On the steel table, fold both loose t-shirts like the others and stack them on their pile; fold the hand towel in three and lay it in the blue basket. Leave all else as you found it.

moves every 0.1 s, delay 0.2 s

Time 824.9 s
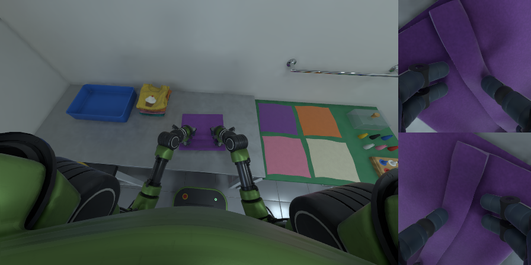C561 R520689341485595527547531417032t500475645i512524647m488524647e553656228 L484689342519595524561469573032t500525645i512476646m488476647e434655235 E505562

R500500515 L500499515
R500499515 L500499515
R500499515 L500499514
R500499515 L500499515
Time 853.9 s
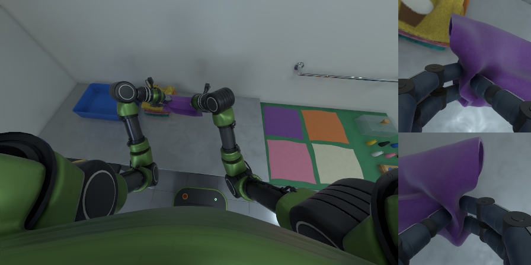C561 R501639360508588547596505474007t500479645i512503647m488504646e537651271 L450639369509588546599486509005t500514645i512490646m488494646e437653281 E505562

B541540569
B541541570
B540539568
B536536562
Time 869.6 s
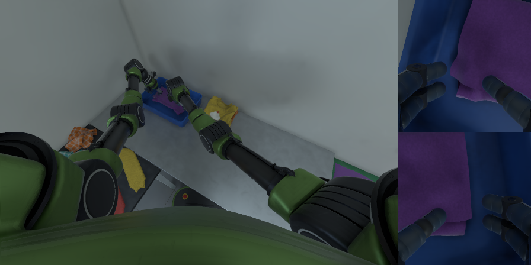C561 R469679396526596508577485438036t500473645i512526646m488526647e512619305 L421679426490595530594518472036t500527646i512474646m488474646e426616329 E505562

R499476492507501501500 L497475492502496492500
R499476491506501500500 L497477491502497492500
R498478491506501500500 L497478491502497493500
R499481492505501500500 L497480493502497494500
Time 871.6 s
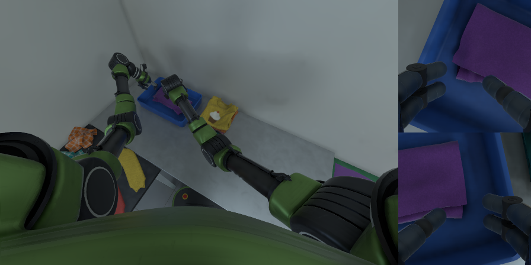C561 R468665392525594521576494435036t500472645i512526646m488526647e513628297 L419665422504594533598503479036t500527646i512474646m488474646e422622323 E505562

R502492490t500476500i500524500m500524500 L498492492500497498500t500524499i500476500m500476500
R503489487502499501500t500474500i500526500m500527500 L497490489500495497500t500526499i500473500m500474500
R503487484502499501500t500477500i500527499m500528499 L497488487500494496500t500526500i500473500m500473500
R504484480503499501500t500482501i500522500m500522500 L496485483501493495500t500520500i500481500m500481500
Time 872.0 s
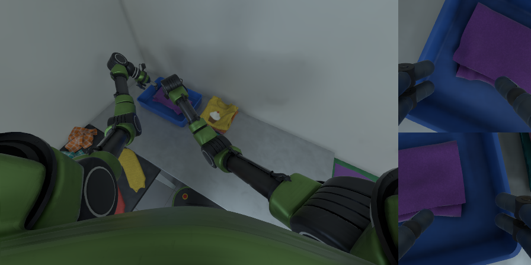C561 R468664390525595522576495435070t500455646i512543647m488542647e514629296 L418664420505594533598501481069t500544646i512458647m488458647e421623322 E505562

R504482477503499501500i500514499m500514499 L495484480501492494500t500511501i500488500m500488500
R505481473503498501500t500492500 L493482476501491493500t500507499i500493499m500493499
R506481471503498502500t500495499 L493483472500491493500
R507482469503498502500 L493484469500490493500
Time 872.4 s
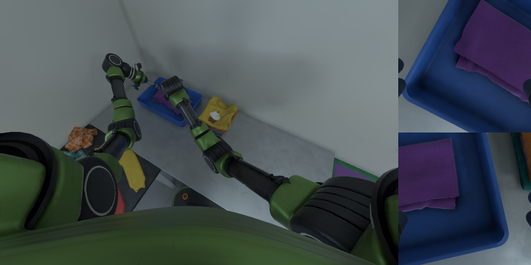C561 R469658383523594525577499436126t500429647i512573647m488573647e516635290 L416658415508593535599495491126t500572646i512429647m488429647e420629316 E505562

R508484468503498502500 L493485468500489493500t500501500i500499500
R508485468503497501500 L494486466500488494500m500499500
R509486467502496501500 L494487464500488495500
R509487467502495501500 L496488461500488496500
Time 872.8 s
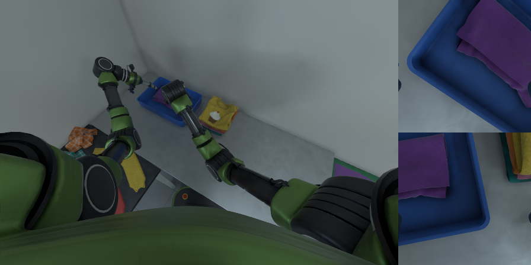C561 R471652373520593530579503438126t500425646i512574646m488574646e519641283 L413653405511593536599487503126t500575645i512426646m488427646e419636308 E505562

R510487467502495501500 L497489459500488496500
R511488467502495501500 L499489457500488496500
R512489466501496501500 L500490455500488496500
R512490465501496501500 L501491452499488496500
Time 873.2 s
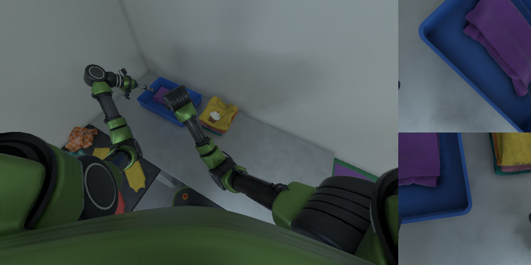C561 R473648363517593534582506443126t500425646i512574646m488574646e523646276 L411649392511592538597482517126t500575645i512426646m488426646e420643297 E505562

R512491465501496501500 L502492451499488496500
R512492467502496501500 L503493451499488496500
R512493469502496501500 L503494453500489496500
R511495472501496501500 L503495457500491497500
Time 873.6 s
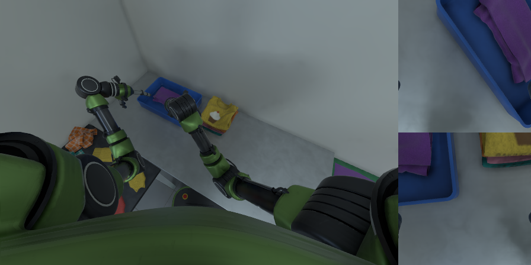C561 R477644351514592536585508447126t500425646i512574646m488574646e527649269 L411646376509592539592477531126t500575645i512426647m488426646e423650285 E505562

R510496476501497500500 L503496462500492497500
R508497480501497500500 L503497469499494498500
R507498484 L503498475499495498500
R505499488 L502499482499496499500
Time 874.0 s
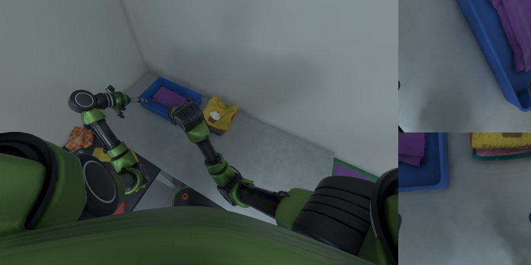C561 R480643342511591539587510451126t500425646i512574646m488574646e531652264 L411645362509591540587474541126t500575645i512426647m488426646e427653275 E505562

R504500492 L501499487
L501499493
hold
hold
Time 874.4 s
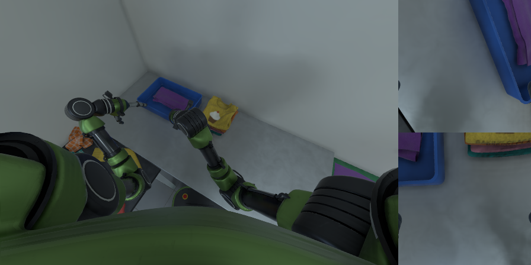C561 R481642339511591539587510453126t500425646i512574646m488574646e532653262 L412645356508591540585473545126t500575645i512426647m488426646e429654271 E505562

R501499499
hold
R501499499500499501500
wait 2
R501499499500500500500
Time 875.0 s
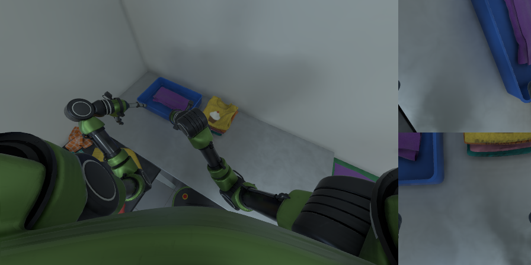C561 R481642338510591539588511453126t500425646i512574646m488574646e532653262 L412645356508591540585473545126t500575645i512426647m488426646e429654271 E505562

hold
hold
hold
hold
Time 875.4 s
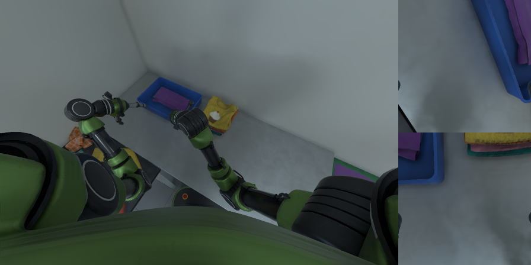C561 R481642338510591539588510453126t500425646i512574646m488574646e532653262 L412645356508591540585473545126t500575645i512426647m488426646e429654271 E505562

hold
hold
hold
hold
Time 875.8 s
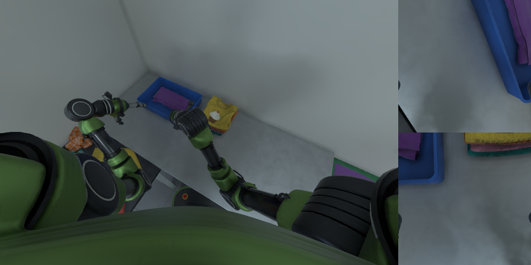C561 R481642338510591539588510453126t500425646i512574646m488574646e532653262 L412645356508591540585473545126t500575645i512426647m488426646e429654271 E505562

done
